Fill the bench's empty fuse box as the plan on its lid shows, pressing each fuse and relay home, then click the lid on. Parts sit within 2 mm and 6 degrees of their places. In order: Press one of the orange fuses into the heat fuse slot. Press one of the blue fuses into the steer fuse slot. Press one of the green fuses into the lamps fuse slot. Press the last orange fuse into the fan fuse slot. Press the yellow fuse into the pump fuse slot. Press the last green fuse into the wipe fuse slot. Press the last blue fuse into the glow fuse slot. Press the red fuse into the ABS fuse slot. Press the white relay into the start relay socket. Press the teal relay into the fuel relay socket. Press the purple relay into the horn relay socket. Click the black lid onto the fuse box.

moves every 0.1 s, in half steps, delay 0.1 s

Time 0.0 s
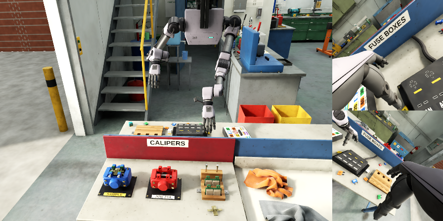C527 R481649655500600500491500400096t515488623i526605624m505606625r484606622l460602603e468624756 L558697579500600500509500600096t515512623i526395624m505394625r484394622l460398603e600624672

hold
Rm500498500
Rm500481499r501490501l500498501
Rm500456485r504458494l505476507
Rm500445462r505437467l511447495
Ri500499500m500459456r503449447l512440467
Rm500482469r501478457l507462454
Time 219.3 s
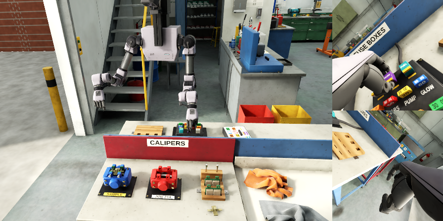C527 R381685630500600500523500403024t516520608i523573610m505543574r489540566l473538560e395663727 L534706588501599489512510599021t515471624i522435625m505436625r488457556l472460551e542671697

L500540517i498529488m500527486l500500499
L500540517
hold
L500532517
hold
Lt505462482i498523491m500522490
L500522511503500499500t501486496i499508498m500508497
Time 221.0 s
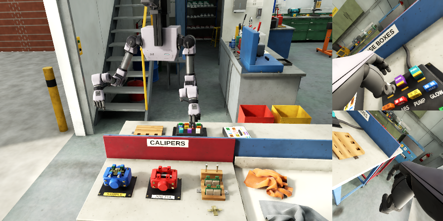C527 R381685630500600500523500403024t516520608i523573610m505543574r489540566l473538560e394663727 L540697587502599489500511599038t515480624i523427626m505427625r489460562l473461555e544671695

L610498482503434503500t500499500r500500503l500501504
L610498482503434503500
L612498481503432503500
L612498481503432503500
L610500480503432503500
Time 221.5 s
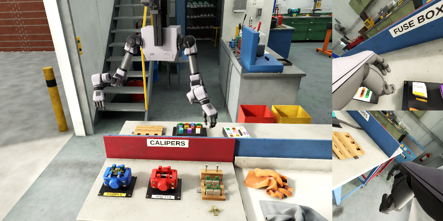C527 R381686630500600500523500403024t516520608i523573610m505543574r489540566l473538560e395663727 L567697583503600493446507584036t515479624i523428625m505428625r489460566l473462559e557668688

L612500481503432503500
L612498483504432501500
L612498483504432501500
L610498480503434503500
L606500480503436503500
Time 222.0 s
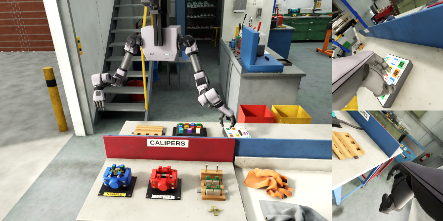C527 R381686630500600500523500403024t516520608i523573610m505543574r489540566l473538560e395663727 L596696578502600498408503538036t515479624i523428625m505428625r489460566l473462559e566659672

L600500485503440503500
L574500490504454501500
L547500494502470501500
L520500497
L506500500500496500500
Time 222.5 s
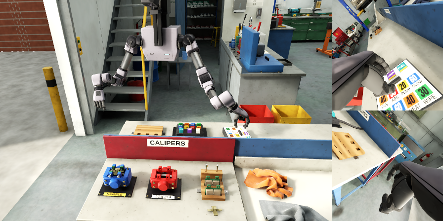C527 R381686630500600500523500403024t516520608i523573610m505543574r489540566l473538560e395663727 L615696575500600500400500498036t515478624i523428625m505428625r489460566l473462559e568646655

L500502500
hold
hold
Lt500499500m500502500
Lt500495500i500503500m500505500
Lm500505500
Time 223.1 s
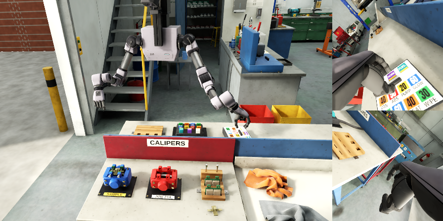C527 R381686630500600500523500403024t516520608i523573610m505543574r489540566l473538560e395663727 L616696575500600500400500498035t515478624i523428625m505428625r489460566l473462559e568645654

Lt500495500i500503500m500504500
Li500503500
Lt500499500i500499501
Lt501489497i500504499m500506498r500500499l500500499
Lt500499500i500501500m500501500r500500501l500500501
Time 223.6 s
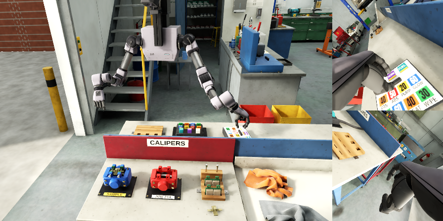C527 R381686630500600500523500403024t516520608i523573610m505543574r489540566l473538560e395663727 L615696575500600500400500498025t515472624i522431625m505434625r489460566l473462559e568645654

Lt500499500m500501500r500500501l500500501
Lt499505501i500500501m500497501l500500501
hold
Li500501500r500500499
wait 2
L502510505
L503522508
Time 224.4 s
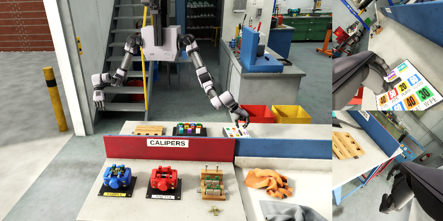C527 R381686630500600500523500403024t516520608i523573610m505543574r489540566l473538560e395663727 L615696575500600500400500498023t515472624i522434625m505434625r489460566l473462560e568645654

L504530512
L504532512
L503536508500502500500
L501536503
L500530500
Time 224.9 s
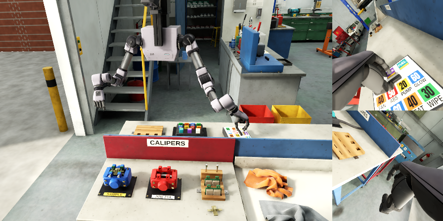C527 R381686630500600500523500403024t516520608i523573610m505543574r489540566l473538560e395663727 L616703577500600500400500499023t515472624i522434625m505434625r489460566l473462560e568647656

L500518500
hold
hold
hold
L500502500t500497500i500503500m500503500
Lt500496500i500505500m500505500
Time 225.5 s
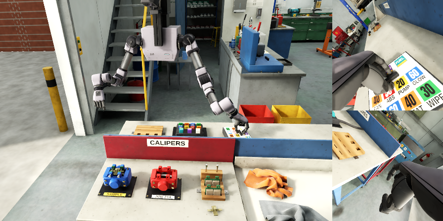C527 R381686630500600500523500403024t516520608i523573610m505543574r489540566l473538560e395663727 L616708578500600500400500499023t515472624i522434625m505434625r489460566l473462560e567646655

Lm500505500
L500502500500498500500t500497500i500505500m500505500
Lt500497500i500505500m500505500
Lt500497500i500505500m500505500
L497502501t500501500i499506500m500505500
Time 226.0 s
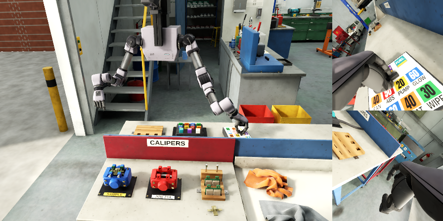C527 R381686630500600500523500403024t516520608i523573610m505543574r489540566l473538560e395663727 L617708577500600500400500498012t515468624i522440626m505441625r489460566l473462560e567646654

Li499506500m500501500
Lt501495499i500503499m500503499
L499498502t502482495i500506497m500506497r500500498l500500498
L499480502t503472490i499510495m500511494r500500497
L500456500t504471488i499513494m500513493r500500497l500500497
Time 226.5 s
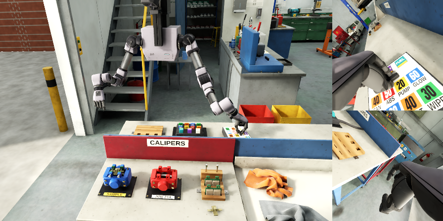C527 R381686630500600500523500403024t516520608i523573610m505543574r489540566l473538560e395663727 L616708578500600500400500498008t515467624i521444626m505444626r489460565l473462560e567646655

L501428498i499515494m500514492r500500497
L503416499r500500497l500500498
L500418500500502500500r500500497l500500498
L491428501500506500500m500514493r500500497l500500498
L464454505500522500500
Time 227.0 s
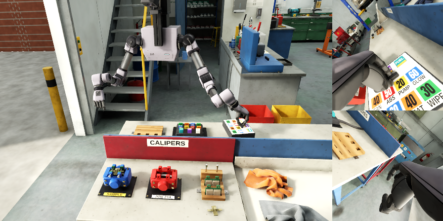C527 R381686630500600500523500403024t516520608i523573610m505543574r489540566l473538560e395663727 L616692578500600500400500499006t515465624i521444626m505445625r489460560l473462556e571647658

L435482514502540501500t503473488r500499498l500499498
L413500520502552501500
L407502520500556500500
L400500520500560500500r500499499l500499498
L398500521500560500500
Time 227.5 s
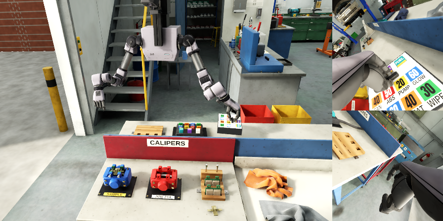C527 R381686630500600500523500403024t516520608i523573610m505543574r489540566l473538560e395663727 L600686581501600500405501532006t515465624i521444626m505445625r488459557l473461553e571656669

L398500521499560502500
L400500520499560502500r500499499l500499499
L403500519501560503500
L401500518502560501500
L401500518500560500500
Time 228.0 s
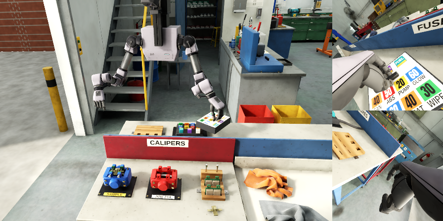C527 R381686630500600500523500403024t516520608i523573610m505543574r489540566l473538560e395663727 L574686587501600500435501576006t515465624i521444626m505445625r488458556l472460551e564664683

L399500519499560502500
L400500522501560503500
L403500519501558503500
L406500518499556502500
L414502517499552502500
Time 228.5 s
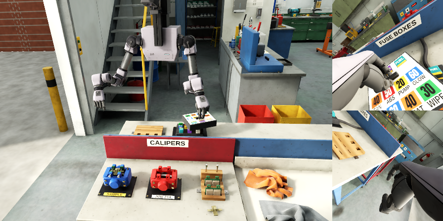C527 R381686630500600500523500403024t516520608i523573610m505543574r489540566l473538560e395663727 L549686592501600500482500598006t515465624i521444626m505445625r488457556l472460551e552669690

L436506512500540500500
L461514507502524501500
L481528504502510501500
L495540502
L500538500
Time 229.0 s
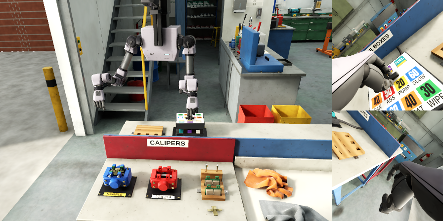C527 R381686630500600500523500403024t516520608i523573610m505543574r489540566l473538560e395663727 L535689594501600500512500599006t515465624i521444626m505445625r488457556l472460551e543671693

L501524498499500502500
L501512498
hold
hold
L500498500
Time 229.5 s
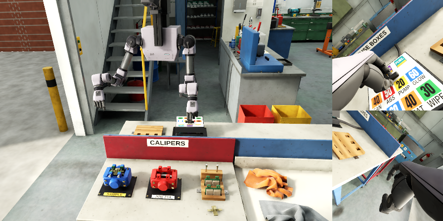C527 R381686630500600500523500403024t516520608i523573610m505543574r489540566l473538560e395663727 L534695594500600499512501599006t515465624i521444626m505445625r488457556l472460551e544671695

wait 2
L500502500500502500500
L500504500500506500500
L500506500
L500506500
L500510500
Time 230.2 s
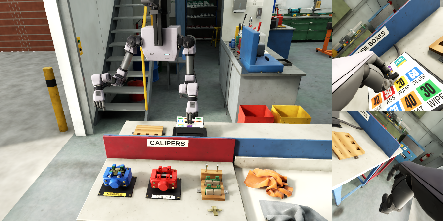C527 R381686630500600500523500403024t516520608i523573610m505543574r489540566l473538560e395663727 L534696595500600499515501599006t515465624i521444626m505445625r488457556l472460551e544671695

L500514500
L500516500
L500514500
L501510498
L500504500
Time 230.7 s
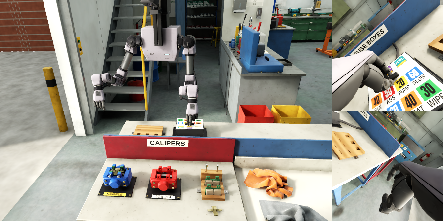C527 R381686630500600500523500403024t516520608i523573610m505543574r489540566l473538560e395663727 L534699595500600499515501599006t515465624i521444626m505445625r488457556l472460551e544671696

hold
L500498500
L500500500t503469485i499517492m500517490
L500504500t505461479i498522489m500521487
L501508503t505460478
L500514506i498522489m500521487
L501520509
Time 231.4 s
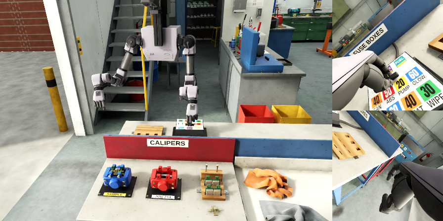C527 R381686630500600500523500403024t516520608i523573610m505543574r489540566l473538560e395663727 L534700595500600499515501599005t514465624i521444625m505445625r488457556l472460551e544671697

L500526511t506460478
L501532513
L501532515t507459477m500521488
L501532515
hold
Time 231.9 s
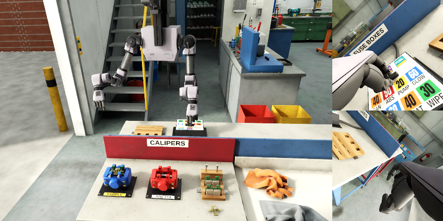C527 R381686629500600500523500403024t516520608i523573610m505543574r489540566l473538560e395663727 L534701594499600498514502599005t514464624i521444625m505445625r488457556l472460551e545671698

hold
L501520509503500499500t503478491i499512495m500511494
L500510504t500501500i500501500m500501500
L499504502500500500500i500499500m500499500
L500498500
L499482502t500500499i500499500m500499500
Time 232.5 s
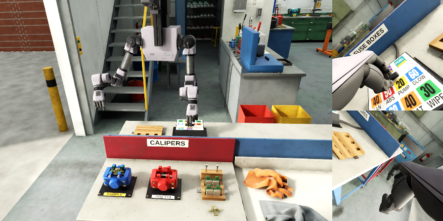C527 R381686630500600500523500403024t516520608i523573610m505543574r489540566l473538560e395663727 L534701594499600497514503599009t514467624i521442626m505443626r488457556l472460551e545672698

L500462500
L501448503t500504500i500496499m500496499
L503442510t500507501i501492500m500492500r500502505l500502504
L508436531t500510501i501489500m500489500r500501505l501503505
L512434552t501511501i501489500m500489500r500501505l501502506
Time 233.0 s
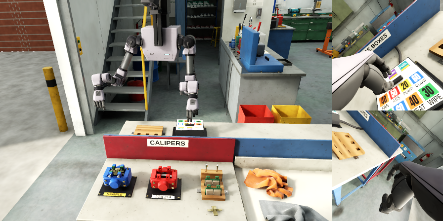C527 R381686630500600500523500403024t516520608i523573610m505543574r489540566l473538560e395663727 L535690596499600497514503599020t514471624i522436625m505436626r488459558l473461553e545671696

L516434566t501509501i501491500m500490500r500501505l500501505
L516436566t500505500r500501505
L512448552t500502500m500497500
L508466535
L502486516
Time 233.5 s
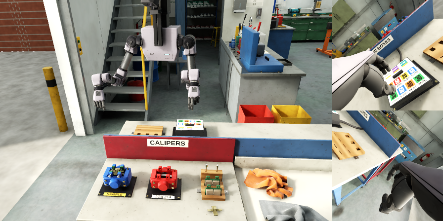C527 R381686630500600500523500403024t516520608i523573610m505543574r489540566l473538560e395663727 L538674610500600497514503599041t515481624i523425626m505425626r489460565l473463559e550672702

hold
hold
hold
hold
hold
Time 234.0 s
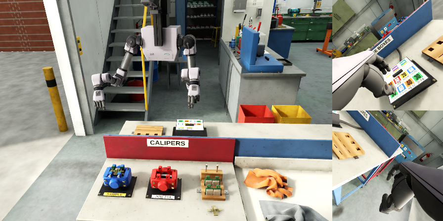C527 R381686630500600500523500403024t516520608i523573610m505543574r489540566l473538560e395663727 L538673612499600498514503599041t515481625i523425626m505425625r489460566l473463559e551672702

hold
hold
hold
hold
hold
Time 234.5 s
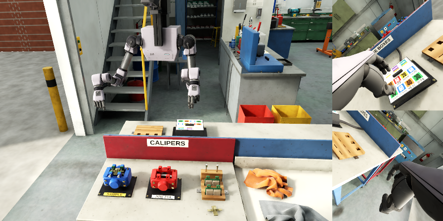C527 R381686630500600500523500403024t516520608i523573610m505543574r489540566l473538560e395663727 L538673612499600498514502599041t515481625i523425626m505425625r489460566l473463559e551672702

done
